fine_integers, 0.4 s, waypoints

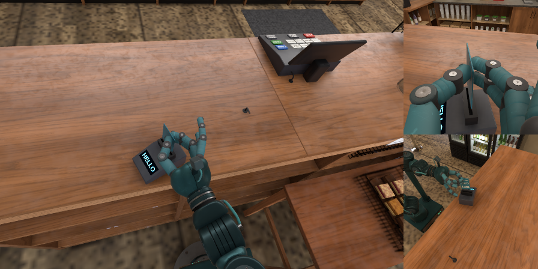R 454 192 175, 97 21 -8, 22 -98 2, 0, tips 0 -8 143, 35 78 145, 12 7 146, -12 6 147, -35 78 145. Camera 212 250 654, 44 -24 -86, -24 -96 15
45401,19215,17522,-21967,-2622,-20381,0,0,-780,14346,3455,7846,14501,1152,656,14593,-1152,616,14652,-3455,7847,14502

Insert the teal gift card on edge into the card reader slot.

45966,19562,15683,-21938,-2541,-20705,0,0,484,13735,3455,7864,14449,1151,-534,14001,-1152,-674,14050,-3455,7862,14451
